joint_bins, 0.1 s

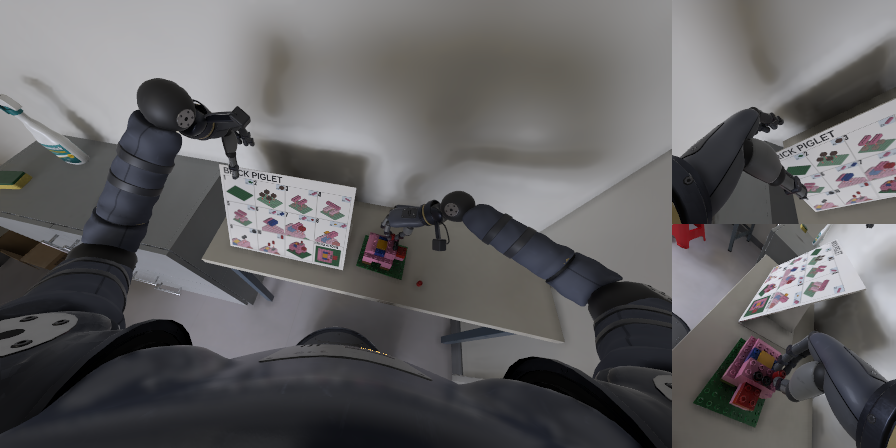R joints 39 47 -62 98 79 -50 -40, 470 -143 886, 2 2 -100, 26 97 2, 7, tips 14 34 124, 24 55 125, 6 57 125, -10 43 56, -22 41 51. L joints 35 42 -17 117 40 -98 31, 535 282 1111, 0 0 -100, -100 0 0, 96, tips 15 12 123, 21 -106 124, 4 -106 125, -13 -107 122, -28 -104 102. Torso joints 811. Base. Camera 118 6 1507, 52 5 -85, 9 -100 0

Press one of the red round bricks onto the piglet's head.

128 128 128 128 128 128 128 0 128 128 128 128 128 128 128 128 128 128 128 128 128 128 128 128 128 128 128 128 128 128 255 128 128 128 128 128 128 128 128 128 128 128 128 128 128 128 128 128 128 128
